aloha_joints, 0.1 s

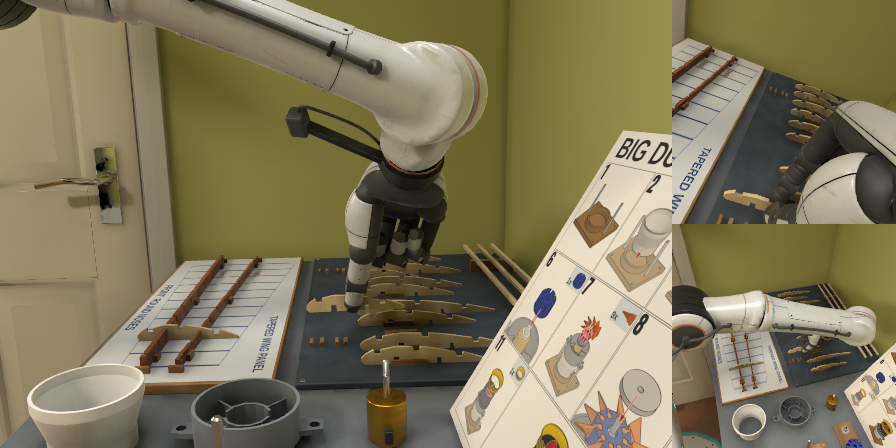R joints 9 40 73 15 96 -120, 663 66 63, -23 14 -96, 29 95 7, 0, tips 21 56 177, 23 77 179, 9 62 95, -14 58 85, -30 57 77. Torso joints 442. Base. Camera 535 -631 288, 15 97 -19, 99 -16 -3
[0.162, 0.691, 1.276, 0.254, 1.676, -2.086, 0.00, 0.021, 0.056, 0.177, 0.023, 0.077, 0.179, 0.009, 0.062, 0.095, -0.014, 0.058, 0.085, -0.030, 0.057, 0.077, 0.442, 0.000, 0.000, 0.000]

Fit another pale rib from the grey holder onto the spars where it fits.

[0.172, 0.552, 1.499, 0.284, 1.616, -2.122, 0.00, 0.023, 0.063, 0.174, 0.024, 0.071, 0.177, 0.009, 0.063, 0.093, -0.014, 0.060, 0.082, -0.030, 0.058, 0.075, 0.442, 0.000, 0.000, 0.000]
